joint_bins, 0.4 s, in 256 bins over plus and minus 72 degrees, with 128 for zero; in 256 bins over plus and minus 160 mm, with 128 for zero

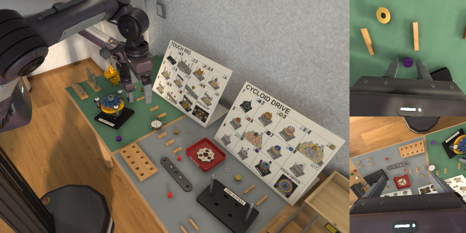R joints -31 146 46 95 -83 45 136, 485 -242 400, 0 0 -100, 0 100 0, 110. L joints 91 27 -124 73 -58 9 -42, 553 205 22, 0 0 -100, -2 -100 0, 44. Torso joints 782. Base. Camera 297 -854 869, 33 65 -68, 89 -45 0

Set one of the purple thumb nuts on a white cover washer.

128 128 128 128 128 128 128 255 127 128 128 127 128 128 129 9 128 128 128 128
